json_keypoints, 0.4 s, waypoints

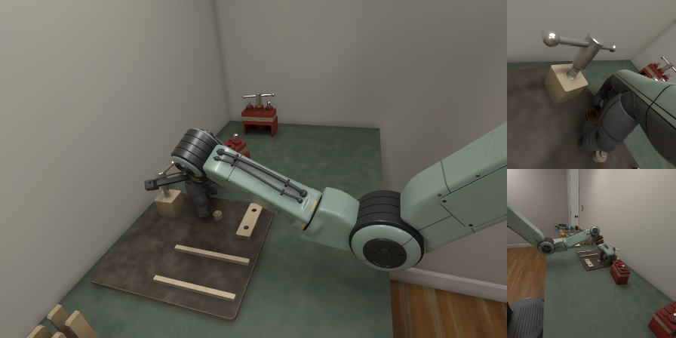R 746 -144 831, 1 -3 -100, 53 -85 3, 22, tips 22 27 128, 23 85 130, 8 52 90, -13 48 80. Base. Camera 398 342 1302, 31 -78 -54, -94 -32 -9
{"arm": {"points": [744.5, -140.8, 950.5, 735.0, -126.0, 829.9, 757.3, -162.0, 831.2], "thumb": [22.5, 27.3, 128.4], "index": [22.5, 85.3, 130.1], "middle": [7.5, 52.1, 90.0], "ring": [-13.4, 48.4, 79.5]}, "base": [0.0, 0.0, 0.000]}

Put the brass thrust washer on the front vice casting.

{"arm": {"points": [744.6, -140.7, 950.0, 737.2, -129.0, 829.5, 755.7, -158.9, 830.6], "thumb": [22.5, 31.9, 128.4], "index": [23.6, 80.2, 130.1], "ring": [-13.4, 49.1, 79.6]}, "base": [-0.1, 0.0, 0.000]}
